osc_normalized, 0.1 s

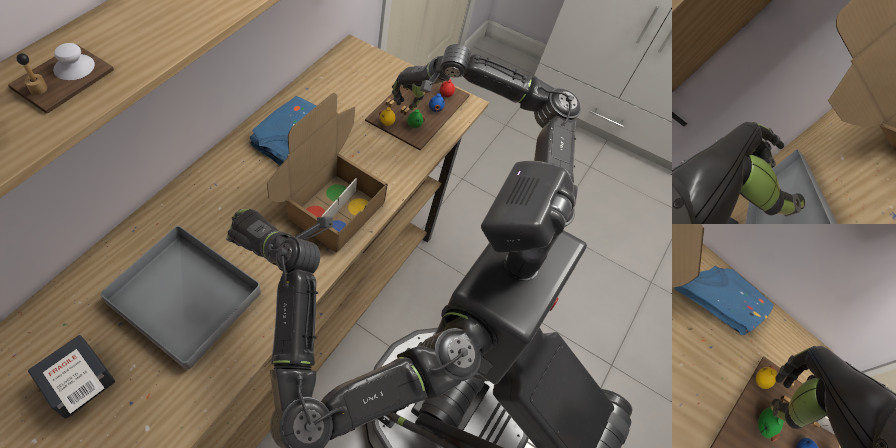R 531 -400 915, 2 0 -100, 100 0 2, 23, tips 15 28 124, 24 66 125, 6 66 125, -10 40 66, -22 39 60. L 528 254 999, 41 -5 -91, -90 11 -42, 49, tips 15 -3 124, 15 -90 125, 6 -43 74, -10 -40 66, -22 -39 60. Base. Camera -9 693 2015, 33 -47 -82, -80 -61 3

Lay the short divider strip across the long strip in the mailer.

[0.032, -0.142, -0.016, 0.003, 0.003, 0.001, 0.51, 0.000, 0.000, 0.000, 0.000, 0.000, 0.000, 0.000, 0.000, 0.000, 0.000, 0.000, 0.000, 0.000, 0.000, 0.000, 0.000, 0.000, 0.000, 0.000, 0.000, 0.000, -0.01, 0.000, 0.000, 0.000, 0.000, 0.000, 0.000, 0.000, 0.000, 0.000, 0.000, 0.000, 0.000, 0.000, 0.000, 0.000, 0.000, 0.000, 0.000]
